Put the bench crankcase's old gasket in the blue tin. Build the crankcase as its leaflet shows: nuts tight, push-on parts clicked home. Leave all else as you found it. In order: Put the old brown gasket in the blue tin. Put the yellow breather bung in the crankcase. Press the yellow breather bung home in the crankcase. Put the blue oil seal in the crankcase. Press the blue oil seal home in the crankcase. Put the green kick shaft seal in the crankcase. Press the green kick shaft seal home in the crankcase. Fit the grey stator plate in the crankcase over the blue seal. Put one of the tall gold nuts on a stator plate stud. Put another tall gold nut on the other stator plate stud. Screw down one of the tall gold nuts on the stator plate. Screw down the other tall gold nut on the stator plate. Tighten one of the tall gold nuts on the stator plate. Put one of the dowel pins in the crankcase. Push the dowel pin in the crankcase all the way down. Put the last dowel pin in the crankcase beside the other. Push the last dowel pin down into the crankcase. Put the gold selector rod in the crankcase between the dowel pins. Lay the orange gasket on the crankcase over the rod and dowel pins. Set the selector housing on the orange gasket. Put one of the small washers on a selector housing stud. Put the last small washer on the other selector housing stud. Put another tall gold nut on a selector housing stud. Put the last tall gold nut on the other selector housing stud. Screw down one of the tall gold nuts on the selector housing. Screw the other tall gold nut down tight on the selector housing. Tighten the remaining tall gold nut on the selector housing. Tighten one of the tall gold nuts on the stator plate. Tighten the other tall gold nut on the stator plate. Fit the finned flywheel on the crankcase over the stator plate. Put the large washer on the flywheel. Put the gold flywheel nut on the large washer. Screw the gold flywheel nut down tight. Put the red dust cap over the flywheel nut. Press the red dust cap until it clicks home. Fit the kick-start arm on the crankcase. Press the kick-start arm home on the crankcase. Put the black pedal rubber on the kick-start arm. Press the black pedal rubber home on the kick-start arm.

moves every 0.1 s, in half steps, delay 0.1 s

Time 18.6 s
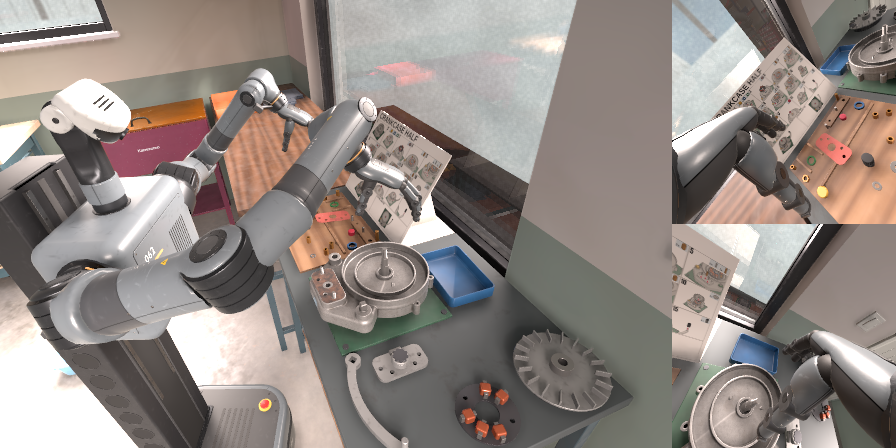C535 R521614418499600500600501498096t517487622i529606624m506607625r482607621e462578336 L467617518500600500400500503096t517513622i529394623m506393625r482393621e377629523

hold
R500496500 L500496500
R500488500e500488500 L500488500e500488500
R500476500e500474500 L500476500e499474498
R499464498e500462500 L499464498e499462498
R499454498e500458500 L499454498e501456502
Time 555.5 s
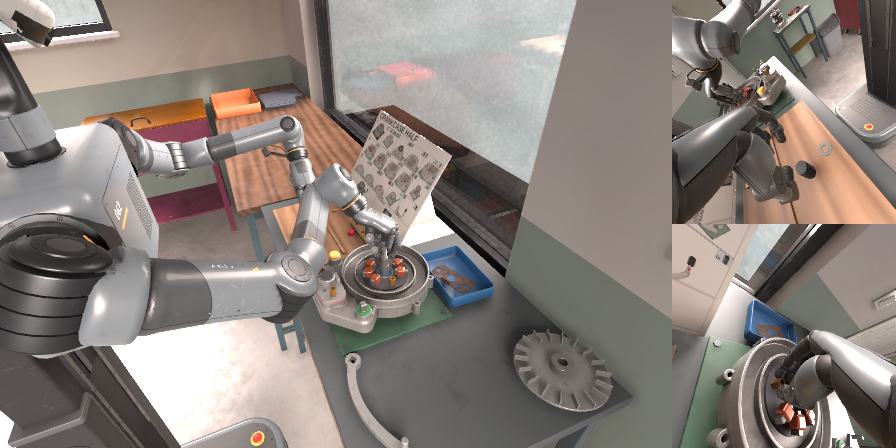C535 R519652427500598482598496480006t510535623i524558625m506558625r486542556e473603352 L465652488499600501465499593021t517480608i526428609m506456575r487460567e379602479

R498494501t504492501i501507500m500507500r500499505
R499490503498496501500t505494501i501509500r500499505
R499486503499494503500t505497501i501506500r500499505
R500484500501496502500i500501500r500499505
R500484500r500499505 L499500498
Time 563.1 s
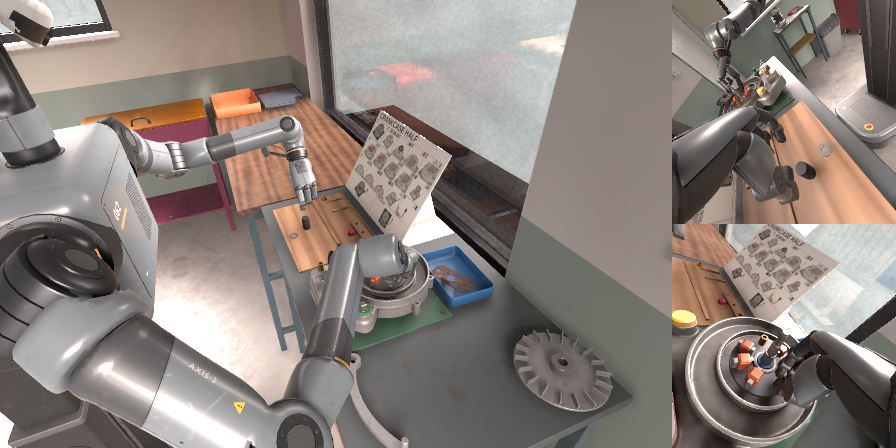C535 R523653405494599515559492580003t516538623i525559624m506555624r487542557e480608293 L465652488499600501464499593021t517480608i526428609m506456575r487460567e379602479

R498496504499528506500t505525488i499484493m500487493
R497496502499528503500t506530485i499483493m500486492
R497496502499526503500t508533483i499482492m500484490
R497496502499526506500t509534482i498481492m500483490
R497496502499528506500t510534482e497510514
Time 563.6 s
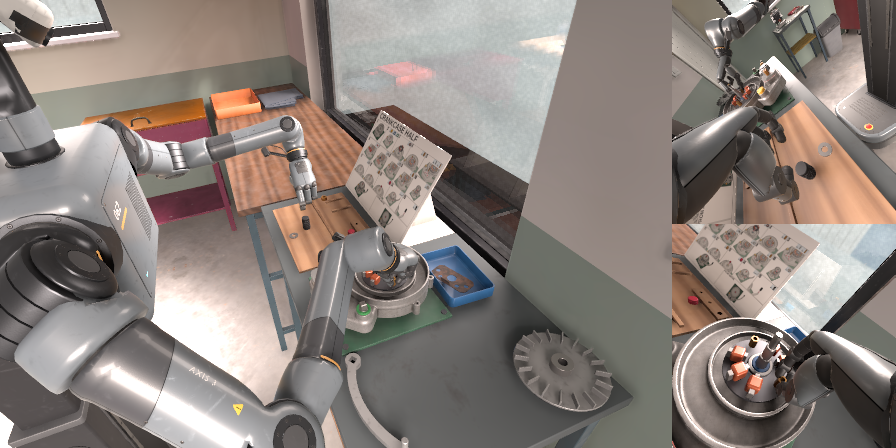C535 R523652405493599515577495563002t513538622i524558624m506556625r486543556e476613297 L465652488499600501464499593021t517480608i526428609m506456575r487460567e379602479

R498496501498528504500i499482492m500482489
R498496501498528504500m500481489
R498496501499528506500
R497496499499528506500t514534482
R497496499499528506500
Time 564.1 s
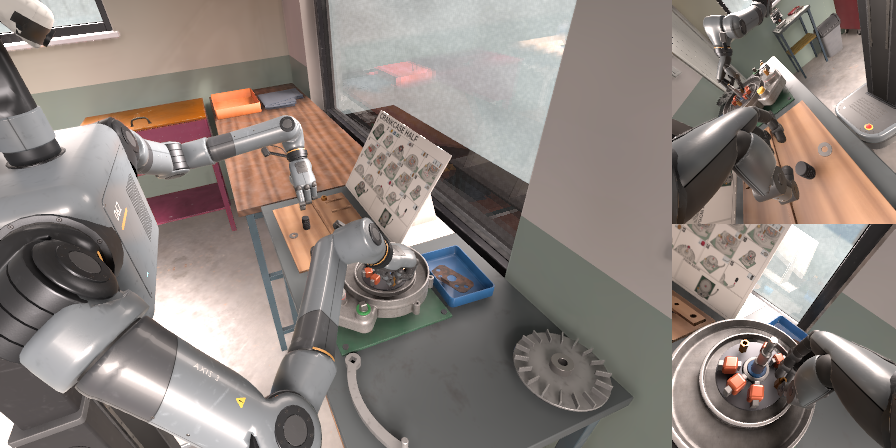C535 R523652405493599515591500541002t510538622i524556624m506557625r486543556e475616301 L465652489499600501464499593021t517480608i526428609m506456575r487460567e378603479

R497496499499528506500
R497498499499526506500t516535482i499484493m500479488
R497498499499518503500
hold
Rt516535481i499485493m500478487
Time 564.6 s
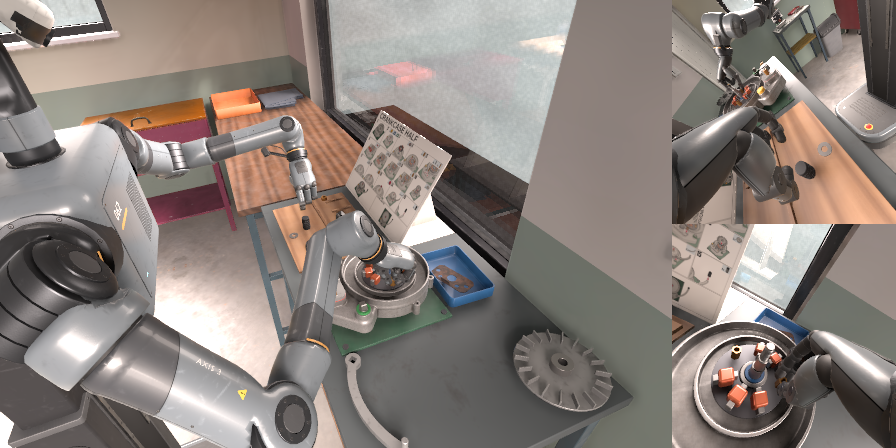C535 R522652406494598516597502525002t516538623i524556624m506558626r486543556e474618306 L464652489499600501464499593021t517480608i526428609m506456575r487460567e378603479

R499498498
R499498498499502503500
R500498496499512503500t508534481m500477486
R501498494499522506500
R501498494499528506500
R500500493499528506500
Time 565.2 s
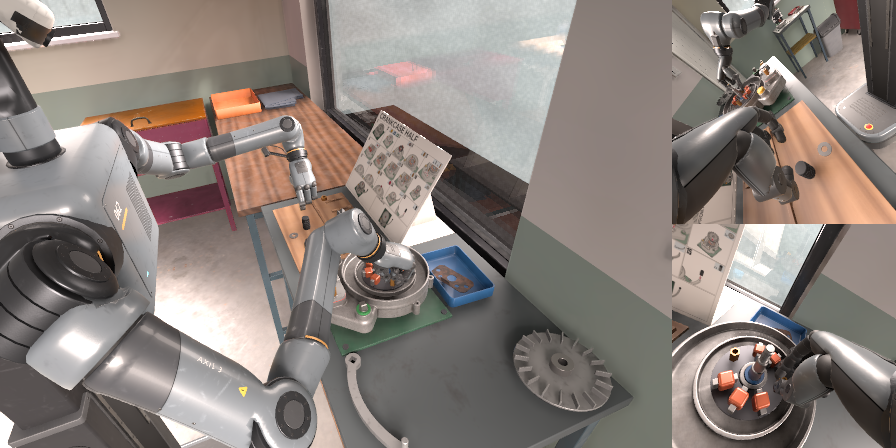C535 R522652406493599516599504515002t517538623i524555624m506559626r486543556e473619309 L464652489499600501464499593021t517480608i526428609m506456575r487460567e378603479

R500500493500518504500
R500500493499508503500
hold
Ri499487494m500475485 L501498497
R502500492499504503500
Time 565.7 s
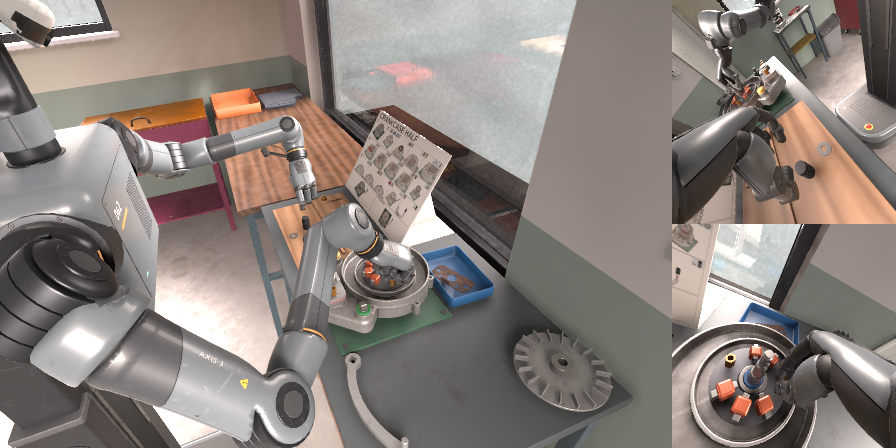C535 R522652406494598516600505505002t516538623i524555624m506560626r486543556e473620311 L464652489499600501464499593021t517480608i526428609m506456575r487460567e378603479

R500500493498514504500
R500500493499524506500
R500500493499530506500 L499498498
R500500493497528507500m500474484e500498523
R501500490499518506500
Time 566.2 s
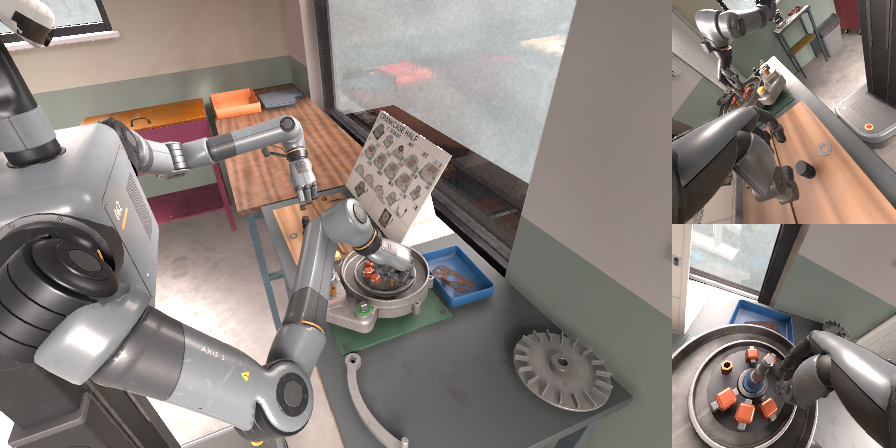C535 R522652406494598516599508487002t516538623i524554623m506561626r486543556e472620316 L464652489499600501464499593021t517480608i526428609m506456575r487460567e379603479

R501498490
hold
hold
R501498490499514503500
R501498490499526506500t509533482i499489495m500473483
R499498491500530507500t501527486m500472483
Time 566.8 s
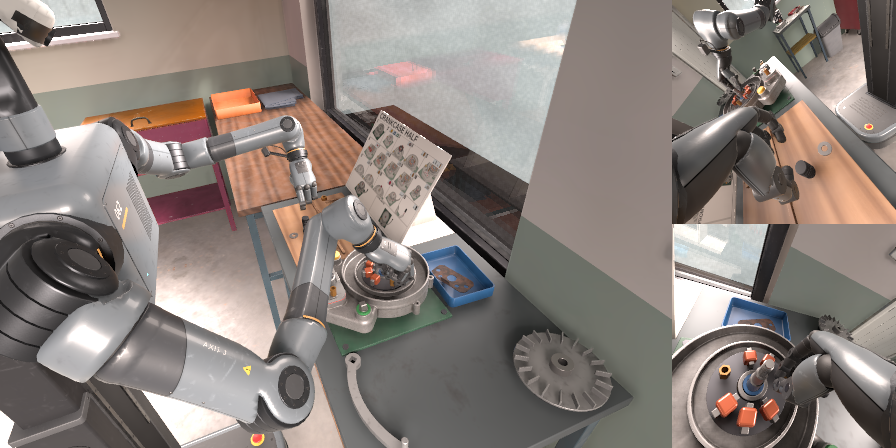C535 R523652406494598516597509479000t525546620i524553623m506560626r486543556e472620319 L465652489499600500464499593021t517480608i526428609m506456575r487460567e379602479

R493500493500526507500t496520488i499484492m500482489
R488500496498516504500t495517489m500485491
R487500498499506503500m500487493
R491502501t497516490i498478491m500498500 L494498501
Rt498515491m500500502 L498500501
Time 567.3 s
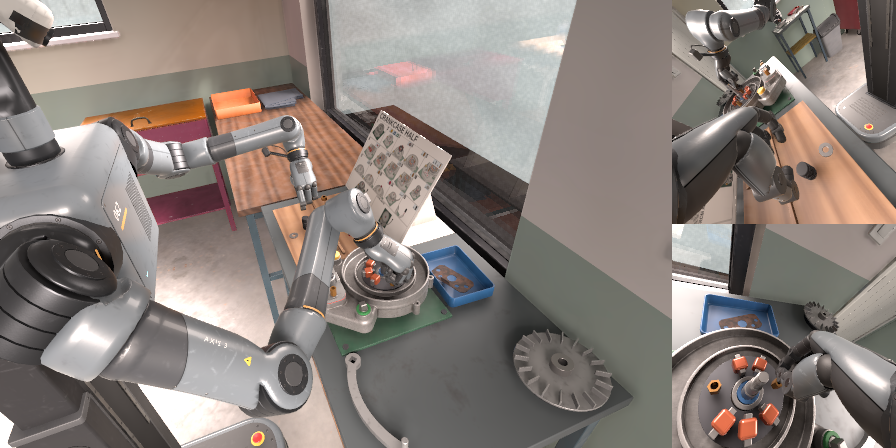C535 R523651405493598517592512464000t524556615i525561625m506539615r486543556e471620323 L464652488499600501465499594021t517480608i526428609m506456575r487460567e379602479

Rt493486508i499494499m500512509r500498511
Ri499493499m500512509
Rt494487508i499492499r500498509
R498500501500500500500i499490499
Ri499488498
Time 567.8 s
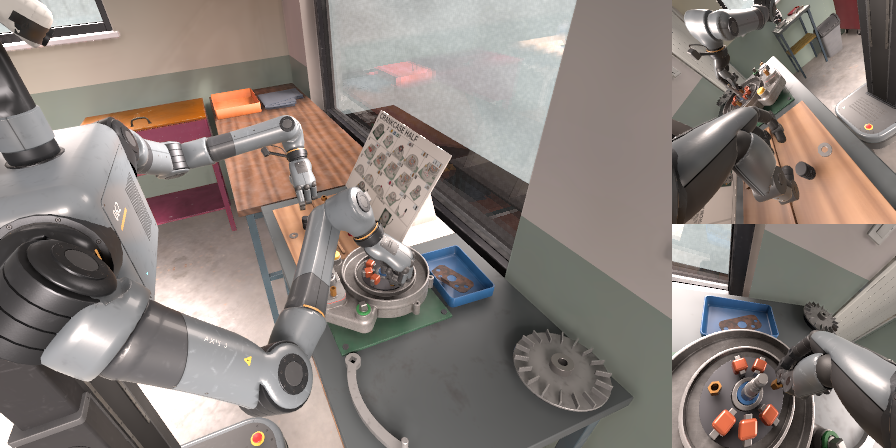C535 R523651405494598517592512463000t522555619i525564627m506549623r487540567e471620323 L464652488499600501465499593021t517480608i526428609m506456575r487460567e378602479

Rt496497501i499486496m500497499r500500499
Rt498506497i499482494m500493496r500500497
Rt499514492i498478492m500489494
Rt501521487i498475489m500487492r500500497
R492508502t500514491i498479491m500494495r500500499
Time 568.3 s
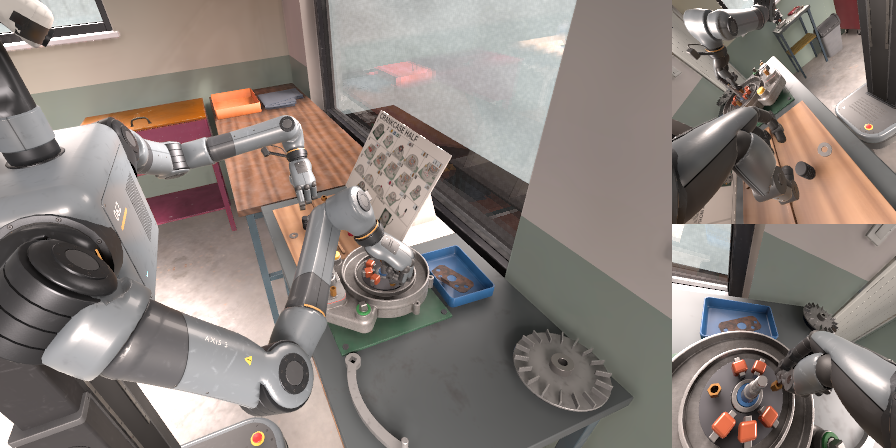C535 R524650405494598517592512463000t520555619i525561627m506543620r487540564e471620323 L464652489499600501464499593021t517480608i526428609m506456575r487460567e378602479

R488514503499498503500t499496500i499491496m500510502r500500501
R489516502t498477505i500501498m500521506r500500503
R493512500t497472506i500503498m500517505r500500503 L502500499
R491510501499500503500t496467508m500518505
R490508504t495464508
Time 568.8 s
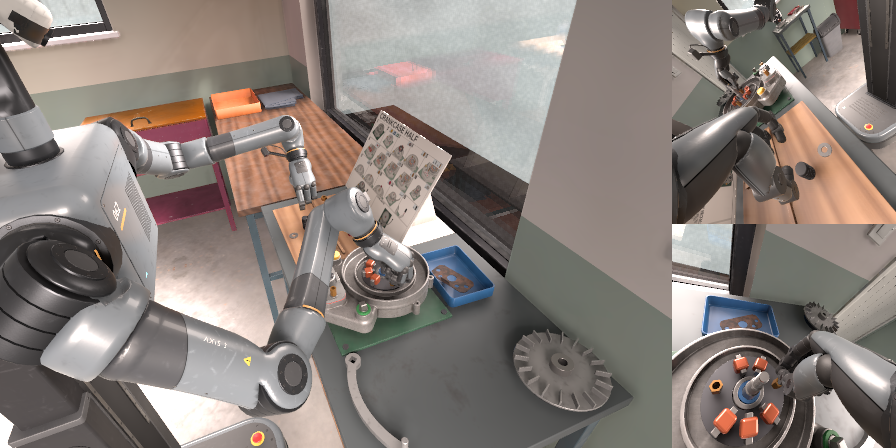C535 R523651405494598517592512464000t521552616i525564625m506558623r487540566e471620323 L465652488499600501464499593021t517480608i526428609m506456575r487460567e379602479

R487506506t494460508m500506501 L495500503
R487506506t494461506
R496500500500496500500t497486502
R496492500500492500500t498491501
R494488501t498493501
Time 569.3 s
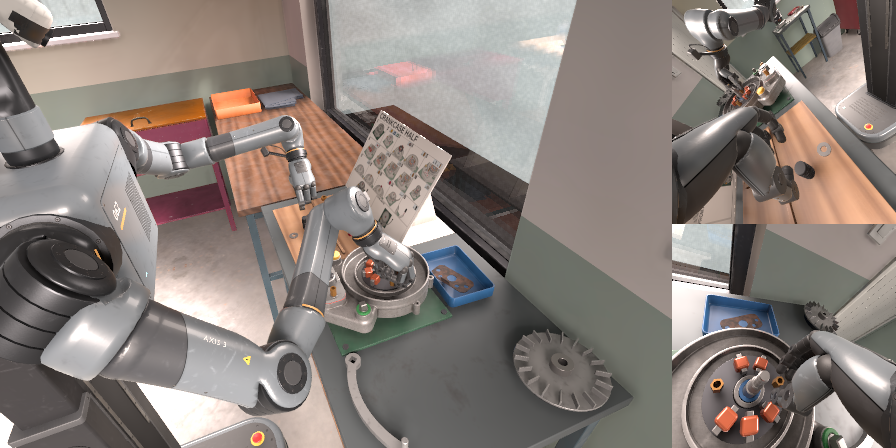C535 R523651405493598517593513465024t517525624i525565624m506565625r487540566e471620323 L464652489499600501464499593021t517480608i526428609m506456575r487460567e378602479

R494484501500496500500 L497498499
R496486500t500503500
R501490497500500500500t501508499 L502500499
Rt501508499
hold
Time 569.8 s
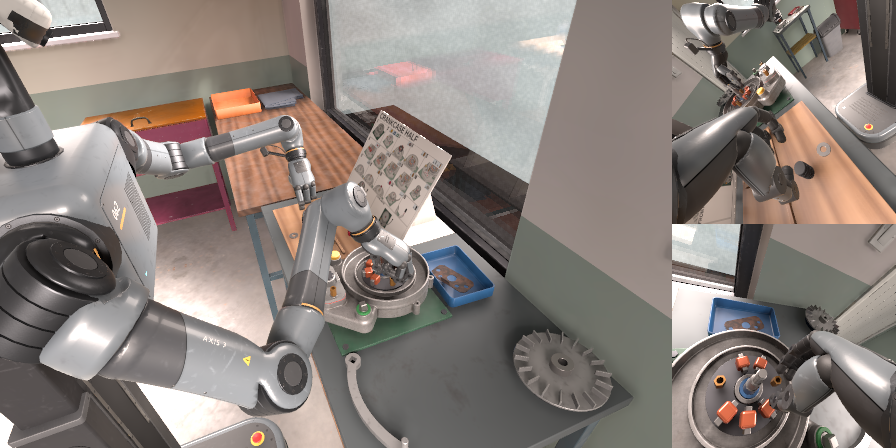C535 R522647405492598516594513467024t516524624i525565624m506565625r487540566e471620323 L464652489499600501464499593021t517480608i526428609m506456575r487460567e378602479

Rt500503500
hold
Rt500501500 L498500501
R500500500 B505500499
B513500499
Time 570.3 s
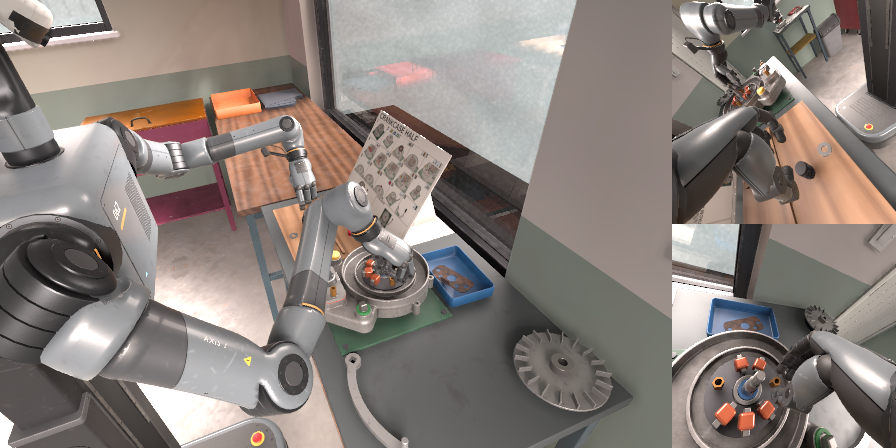C535 R522647405492598516594513467020t517528624i525565624m506565625r487540566e472620323 L464652489499600501464499593021t517480608i526428609m506456575r487460567e379602479

B519500500
R507504503 B515500500
L503502501
hold
hold
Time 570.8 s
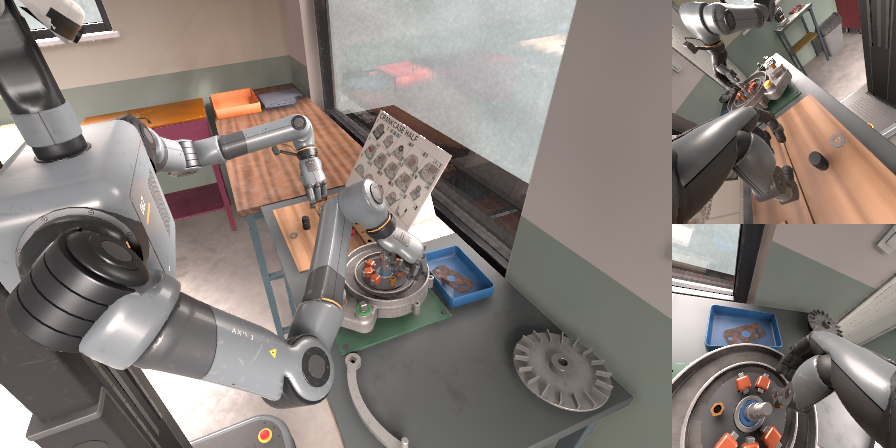C535 R530648408492598516593513467020t517528623i525565624m506565625r487540566e477620325 L472653491498600500465499594021t517480608i526428609m506456575r487459567e385602481

hold
hold
hold
hold
hold
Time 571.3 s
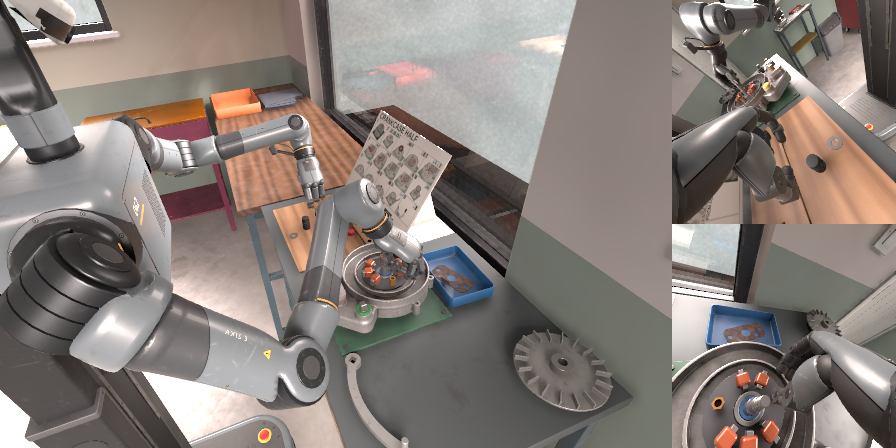C535 R528648408492598516594513467020t517528623i525565624m506565625r487540566e477620325 L471652491499600501465499593021t517480608i526428609m506456575r487460567e384602481

hold
R499486498t500494500i501506500m500506500
R503472501t500488500i501512500m500512500
R501456502t500486500i501514500m500514500
R502444499
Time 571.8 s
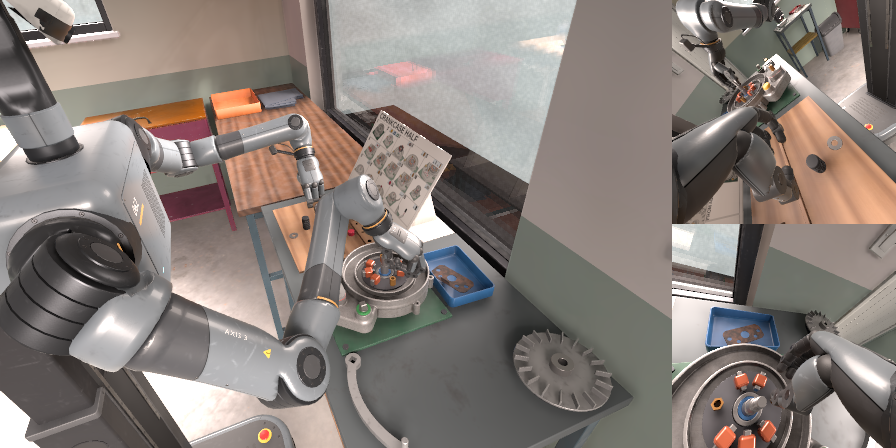C535 R528643407492598516594513467035t517521624i526573624m506573625r487540566e478619326 L470652491499600501465499593021t517480608i526428609m506456575r487460567e384602481

R517448485499496498500
R536464471497490499500
R557492456496486498500
R570516445496484498500e518488449
R576526440496484498500e515488444
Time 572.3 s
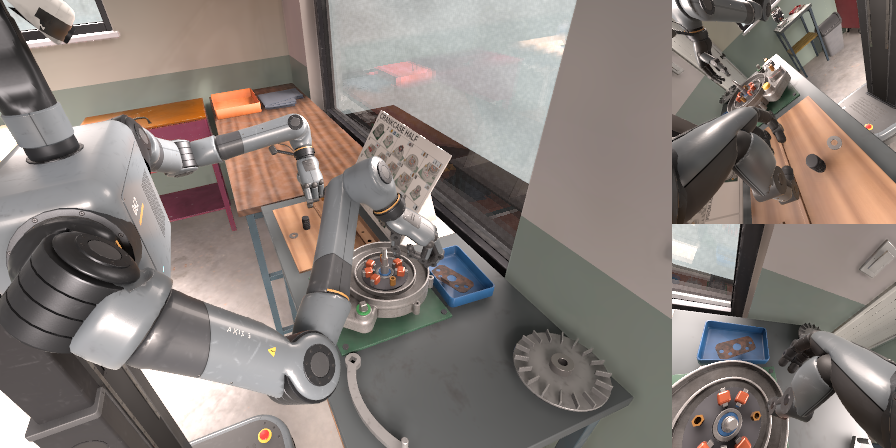C535 R538635400493599514596510475050t516514623i527580624m506580625r487540566e483615320 L470652491499600501465499593021t517480608i526428609m506456575r487460567e384602481

R579526437495482496500e513488448
R577526439495482496500e510486452
R577526439497482495500
R577526439497482495500
R578528440495482496500
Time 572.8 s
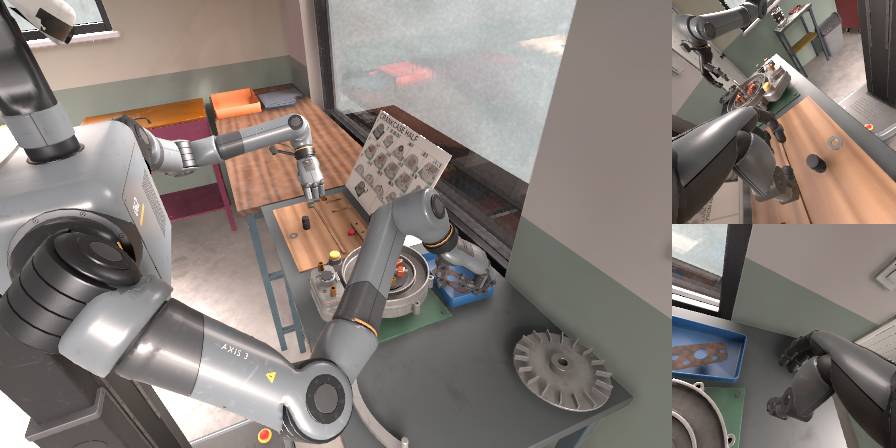C535 R559642383494599508599507491050t516514623i527580624m506580625r487540566e486611307 L470652491499600501465499594021t517480608i526428609m506456575r487460567e384602481

R578526440495482496500
R577526439497482495500
R577526439497480495500
R577526439495480496500
R575524442495484496500
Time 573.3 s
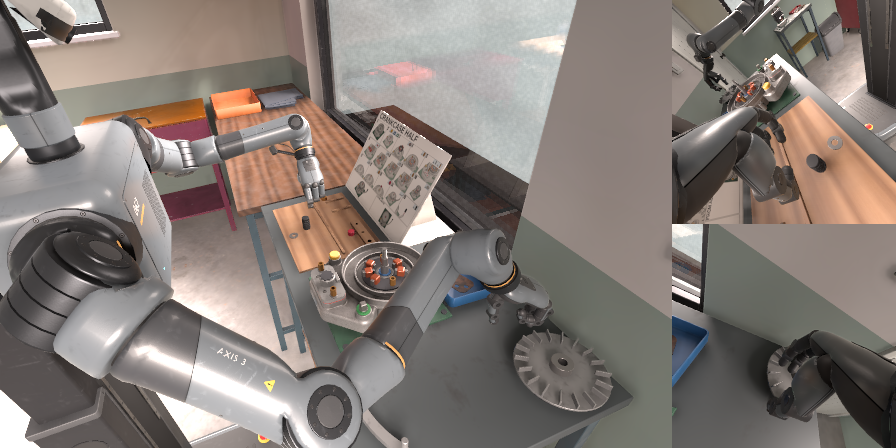C535 R581650367496600503600503509050t516514623i527580624m506580625r487540566e490605304 L470652491499600501465499593021t517480608i526428609m506456575r487460567e384602481

R566524448497486495500
R554522458497486495500
R543520467498488497500
R526520482499494498500
R513520490499498498500
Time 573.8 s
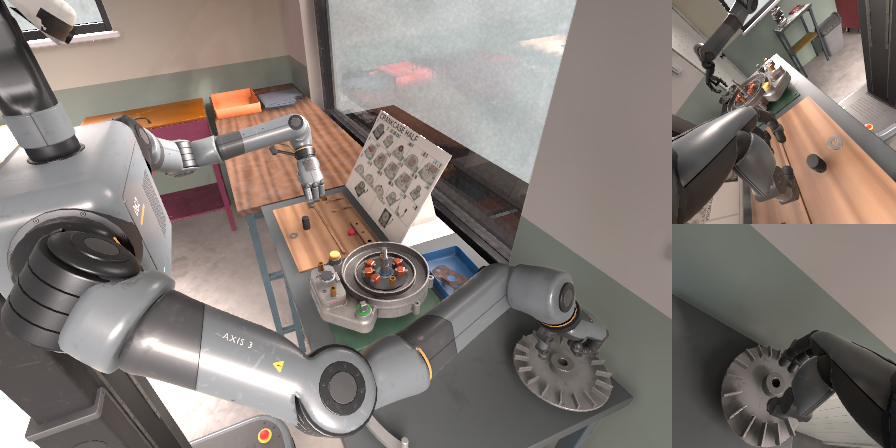C535 R597656354499600500598501522050t516514623i527580624m506580625r487540566e494600308 L470652491499600501465499593021t517480608i526428609m506456575r487460567e384602481

R503516498
R500512500
R500506500500500500500
hold
hold
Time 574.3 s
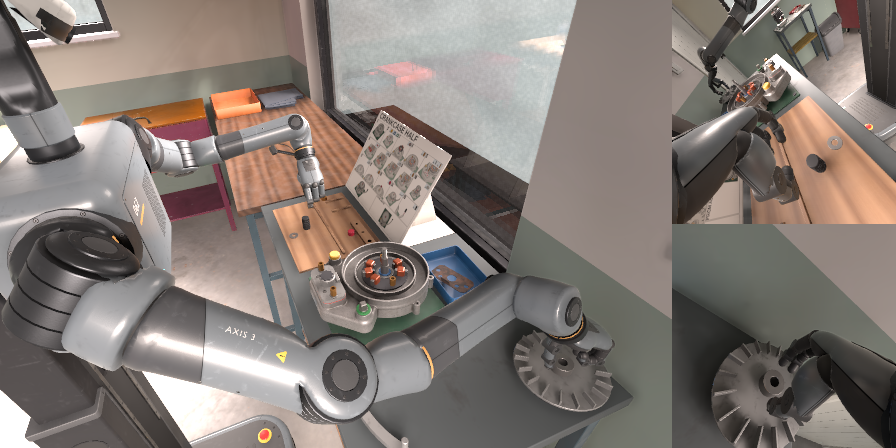C535 R598659354500600500597500522050t516514623i527580624m506580625r487540566e494600310 L470652491499600501465499593021t517480608i526428609m506456575r487460567e384602481

R499508506498500501500
R499516510498498501500
R500518507
R500516504
R501512502
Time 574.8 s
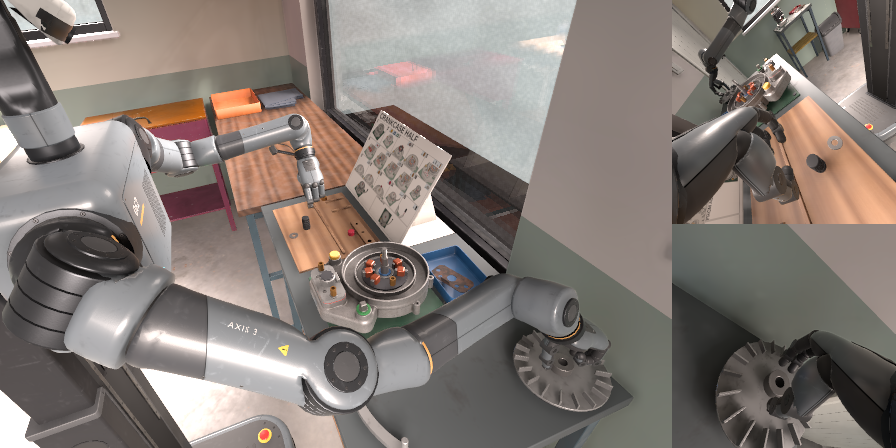C535 R598663355499600499597501523050t516514623i527580624m506580625r487540566e494601313 L470652491499600501465499593021t517480608i526428609m506456575r487460567e384602481

R500508500
hold
R500502500
hold
hold
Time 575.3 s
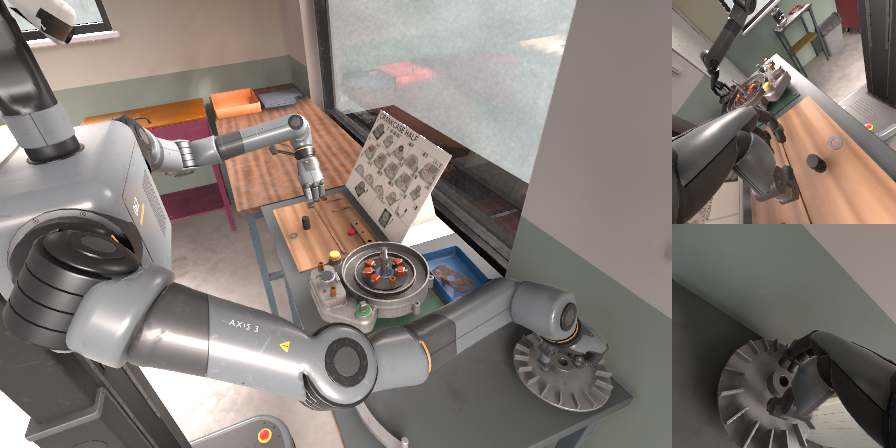C535 R598664355499600499597501523050t516514623i527580624m506580625r487540566e494601314 L470652491499600501465499594021t517480608i526428609m506456575r487460567e384602481

Rt500504500i500497500m500497500
Rt500506500i500495500m500495500
Rt500506500m500495500
Rt500505500i500496500m500495500
Rt500504500i500496500m500495500
Ri500496500m500495500
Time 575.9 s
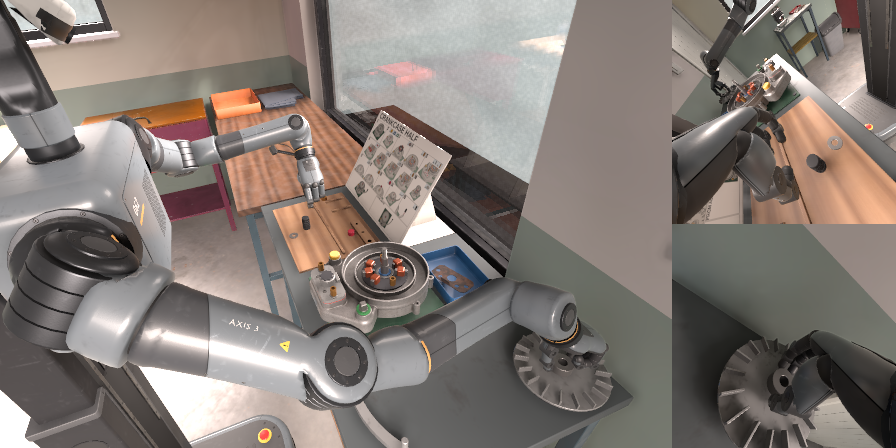C535 R598664355499600499597501523038t517520623i526575624m506574625r487540566e494601314 L470652491499600501465499594021t517480608i526428609m506456575r487460567e384602481

Rt500503500i500496500m500495500
Rt500498500i500496500m500499500
Rt501506499i500498500m500496499
Rt502522494i499491498m500490496r500500498
Rt504535488i499485496m500484493r500500497
Rt503527492i499488497m500487495
Rt503529491i499486496m500485495r500500497
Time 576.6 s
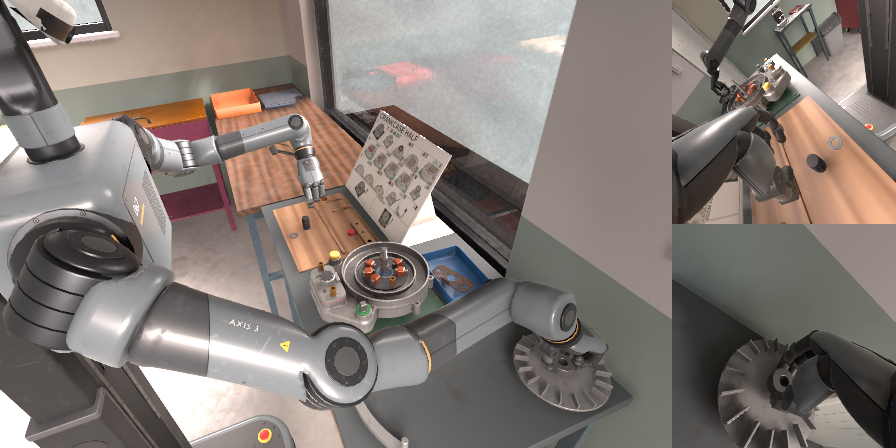C535 R598665355499600499597501523030t516524623i526571624m506570624r487540564e494601314 L470652491499600501465499593021t517480608i526428609m506456575r487460567e384602481

Rt504532489i499484496m500483494r500500497
Rt505536486i499482495m500481493
Rr500500497
Rt505538485i499481494
Rm500481492r500501497
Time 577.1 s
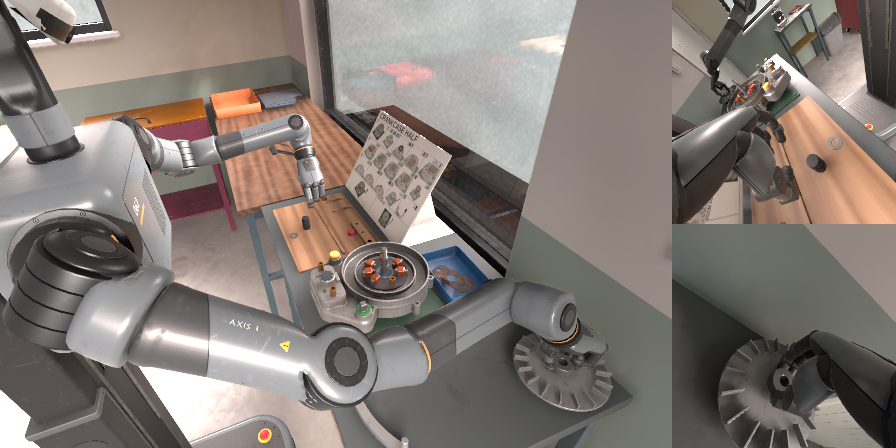C535 R598664355499600499597501523029t516524623i526570624m506570624r487540560e494601314 L470652491499600501465499593021t517480608i526428609m506456575r487460567e384602481

hold
hold
Rr500501499
hold
hold
R502500499r500501499
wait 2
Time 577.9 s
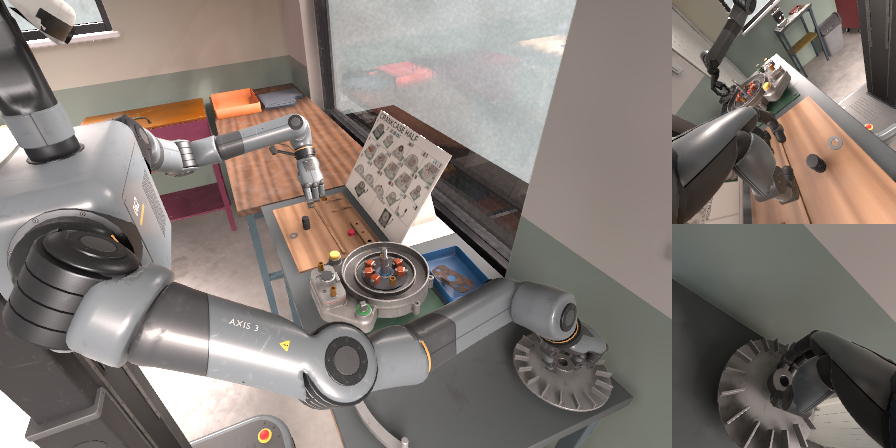C535 R598664355499600499597501523029t516524623i526570624m506570624r486543557e494601314 L470652491499600501465499593021t517480608i526428609m506456575r487460567e384602481

R501492497
R499484498
R500478500
R501470502
R498460501
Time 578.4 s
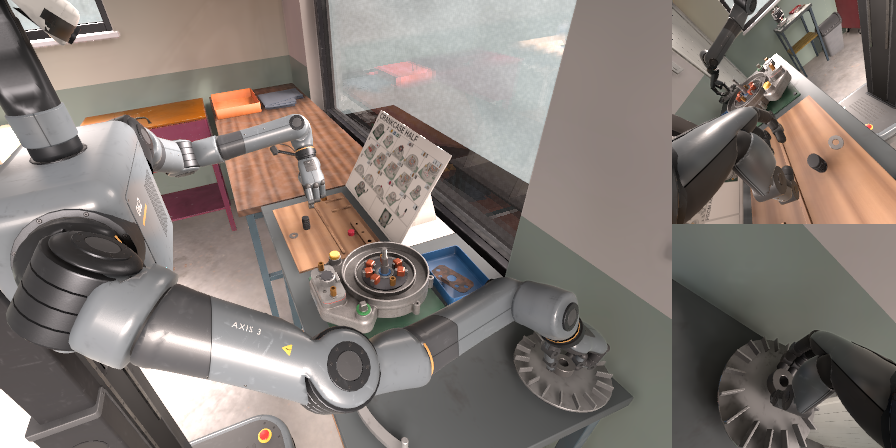C535 R599664355498600499597502523029t516524623i526570624m506570624r486543556e494601313 L471652491499600501465499593021t517480608i526428609m506456575r487460567e384603481

R494456506e505488481
R482452513500498500500
R471456522500496500500
R463462527502496499500
R456464532500494500500
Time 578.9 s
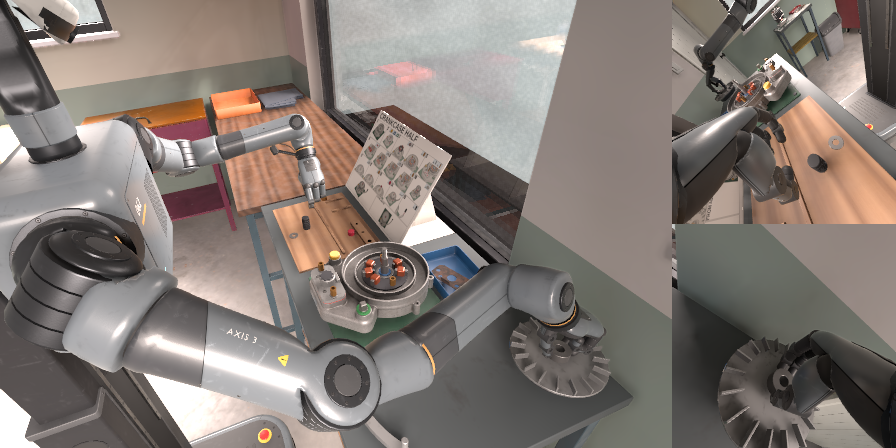C535 R594656359498600499597502525029t516524623i526570624m506570624r486543556e493601306 L471652491499600501465499594021t517480608i526428609m506456575r487460567e384602481

R449458539500492500500
R443456544502492499500
R436456549501492502500
R430450555501490502500
R424448560501488502500
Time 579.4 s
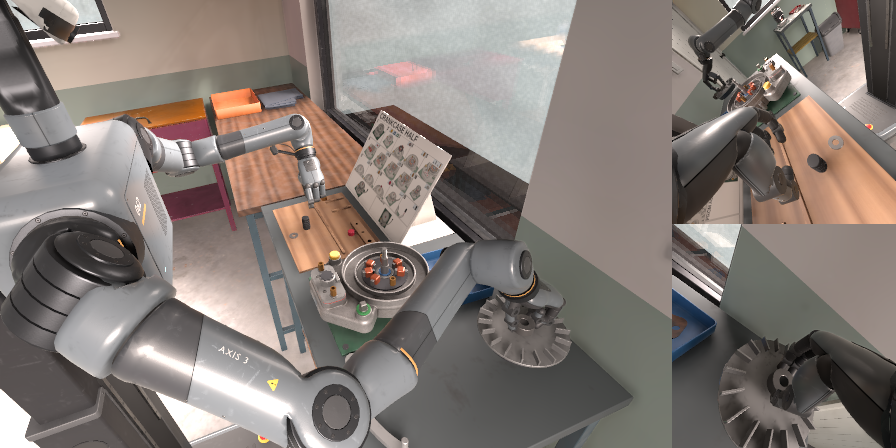C535 R578647371498600499594502533029t516524623i526570624m506570624r486543556e490604301 L471652491499600501465499594021t517480608i526428609m506456575r487460567e384602481

R422448560501488502500
R421446563503490501500e498502497
R421446563503490501500e499502503
R418446562501488502500e502502511
R418448562501488502500e503500517
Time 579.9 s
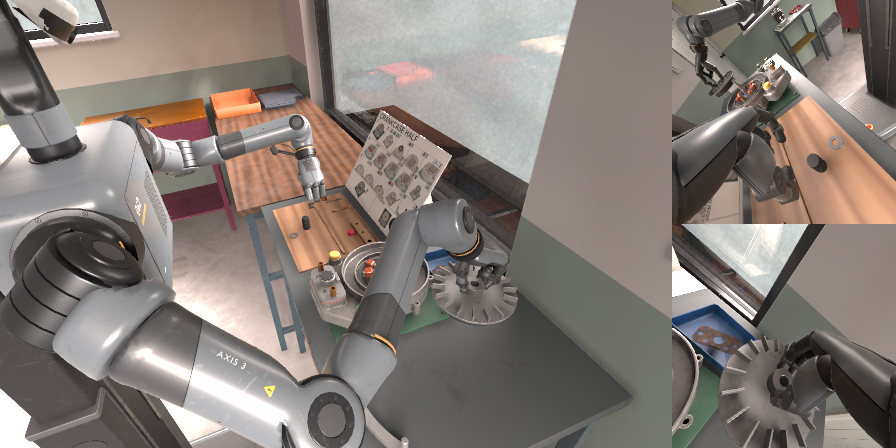C535 R557636387497600500591503542029t516524623i526570624m506570625r486543556e489606301 L471652491499600501465499594021t517480608i526428609m506456575r487460567e384603481

R419448564501488502500e505500523
R421446563501488502500e507498526
R423450559501490502500e506498529
R429458553501490502500e506498529
R433466551501490502500e504500530
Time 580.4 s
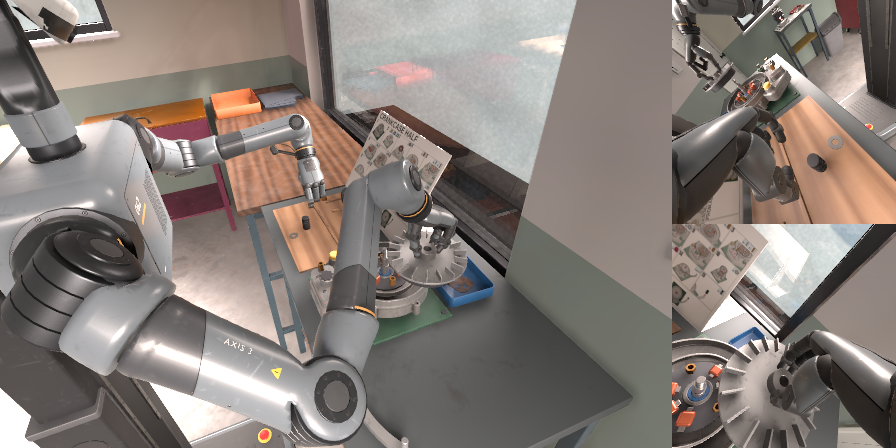C535 R536626403496600501586503552029t516524623i526570624m506570625r486543556e490606308 L471652491499600501465499594021t517480608i526428609m506456575r487460567e384602481

R438474545500492500500e503502531
R443482542500492500500e501502528
R450488538501492502500e500502523
R461500529501494502500e496506517
R469510519e495508510
